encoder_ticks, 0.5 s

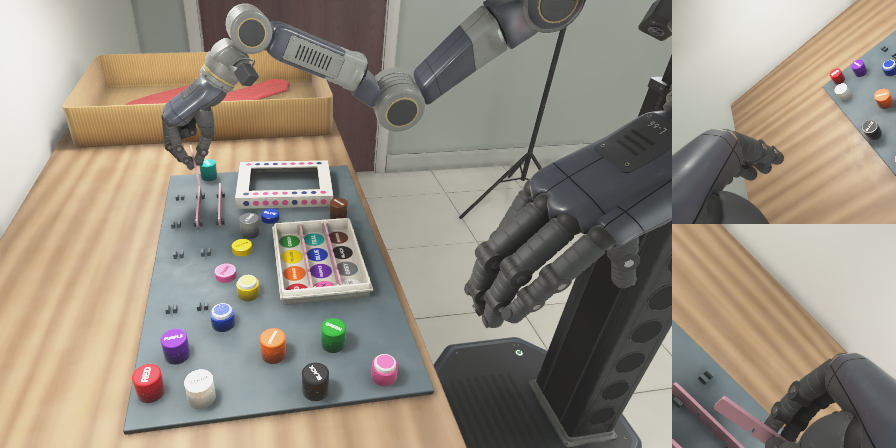R joints 6 56 -13 60 14 -77 -4, 689 -172 89, 0 0 -100, 98 19 0, 0, tips 15 41 124, 23 54 125, 6 54 125, -10 40 60, -21 40 55. L joints 90 77 -47 114 83 -99 15, 375 389 260, 0 0 -100, -100 0 0, 96, tips 15 12 123, 21 -106 124, 4 -106 125, -13 -107 122, -28 -104 102. Torso joints 521. Base. Camera 591 648 513, -15 -80 -57, -99 17 3
2119,2681,1901,2730,2213,1168,1998,0,15,41,124,23,54,125,6,54,125,-10,40,60,-21,40,55,3074,2924,1515,3347,2990,921,2221,96,15,12,123,21,-106,124,4,-106,125,-13,-107,122,-28,-104,102,521,0,0,2048

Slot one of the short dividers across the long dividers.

2098,2633,1883,2829,2337,1098,1846,0,17,55,118,22,47,122,5,47,121,-11,42,56,-21,41,51,3074,2924,1514,3347,2990,921,2221,96,15,12,123,21,-106,124,4,-106,125,-13,-107,122,-28,-104,102,521,0,0,2048
